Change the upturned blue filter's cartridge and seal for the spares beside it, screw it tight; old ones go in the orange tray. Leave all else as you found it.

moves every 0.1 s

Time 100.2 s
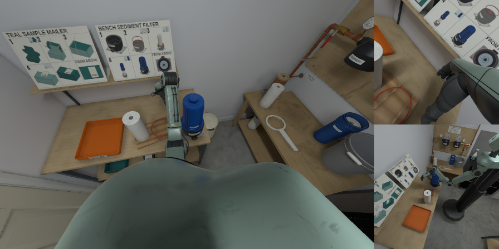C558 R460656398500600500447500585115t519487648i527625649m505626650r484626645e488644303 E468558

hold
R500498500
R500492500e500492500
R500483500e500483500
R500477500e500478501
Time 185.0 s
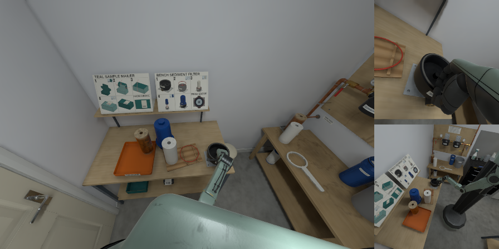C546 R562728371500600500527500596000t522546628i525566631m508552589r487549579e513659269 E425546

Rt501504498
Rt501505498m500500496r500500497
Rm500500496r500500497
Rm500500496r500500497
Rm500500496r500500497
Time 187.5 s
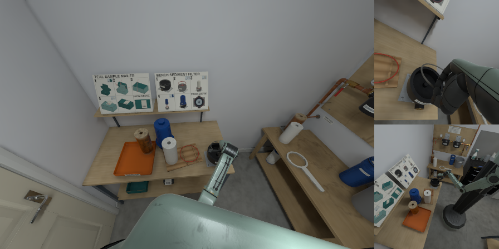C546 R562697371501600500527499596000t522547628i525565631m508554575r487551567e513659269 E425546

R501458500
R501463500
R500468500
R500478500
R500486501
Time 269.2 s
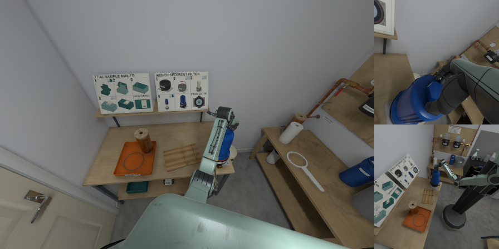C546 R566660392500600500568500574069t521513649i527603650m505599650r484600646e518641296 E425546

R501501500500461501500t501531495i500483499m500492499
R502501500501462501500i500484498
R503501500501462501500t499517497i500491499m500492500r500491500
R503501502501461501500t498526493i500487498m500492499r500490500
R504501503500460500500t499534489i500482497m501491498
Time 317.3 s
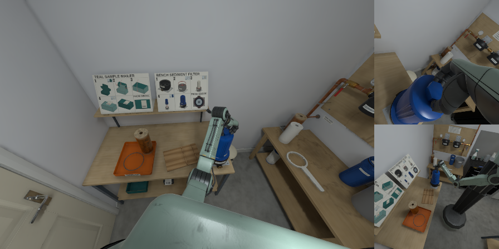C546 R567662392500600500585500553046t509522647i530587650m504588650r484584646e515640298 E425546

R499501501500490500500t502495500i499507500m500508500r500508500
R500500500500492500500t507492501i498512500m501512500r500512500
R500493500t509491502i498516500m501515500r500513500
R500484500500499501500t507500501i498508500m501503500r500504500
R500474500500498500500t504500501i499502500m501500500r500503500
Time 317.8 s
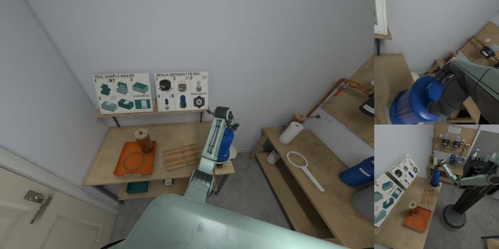C546 R567659391500600500578500562070t517513648i527603650m505603650r484598646e517640297 E425546

R499470498500496500500t502498500i500501500m500501500r500504500
R496469493500494500500t502492500i500504500m500507500r500508500
R493471486499492500500t501490500i500508500m500510500r500510500
R490471478499490500500t501490500i500508500m500509500r500510499
R486471472500488501500i500505500m500505500
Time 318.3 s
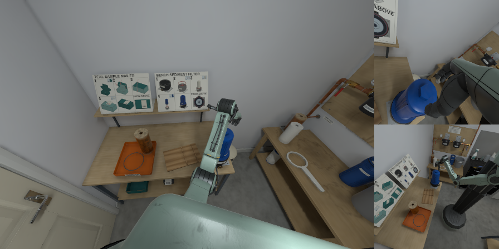C546 R564643386501600500569499572085t519505649i527609650m505610650r484608646e519639298 E425546

R485473469500487501500m500501500r500503500
R486475470499489501500m500499500
R489480477499492501500
R492486484499495501500
R496493491
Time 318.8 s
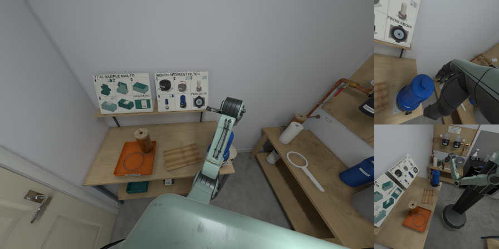C546 R557630372500600501555499583090t520502649i527611650m505611650r484611646e521640296 E425546

R499498497499499500500
hold
hold
hold
hold
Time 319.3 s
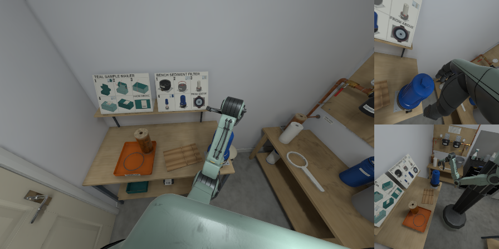C546 R557630371500600500555500584090t520502649i527611650m505611650r484611646e521640296 E425546

hold
hold
hold
hold
hold
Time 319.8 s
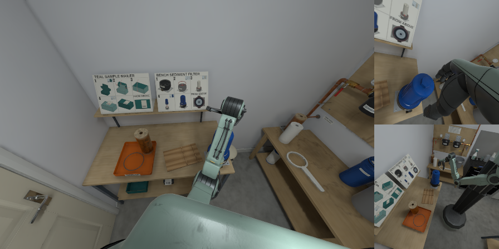C546 R557630371500600500555500584090t520502649i527611650m505611650r484611646e521640296 E425546

done
